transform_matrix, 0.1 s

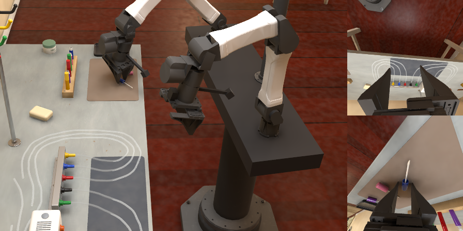R 485 -162 14, 19 -30 -94, 84 54 0, 32. L 361 360 198, 28 2 -96, -8 100 0, 75. Camera 713 1489 1163, -21 -76 -62, -97 22 5
right matrix: -0.504 0.842 0.193 0.485 0.788 0.539 -0.296 -0.162 -0.353 0.003 -0.936 0.014; gripper: 0.032
left matrix: -0.957 -0.083 0.278 0.361 -0.080 0.997 0.022 0.360 -0.279 -0.001 -0.960 0.198; gripper: 0.075

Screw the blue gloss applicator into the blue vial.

right matrix: -0.515 0.842 0.160 0.485 0.806 0.539 -0.245 -0.160 -0.292 0.003 -0.956 0.018
left matrix: -0.957 -0.083 0.278 0.361 -0.080 0.997 0.023 0.360 -0.279 -0.001 -0.960 0.198
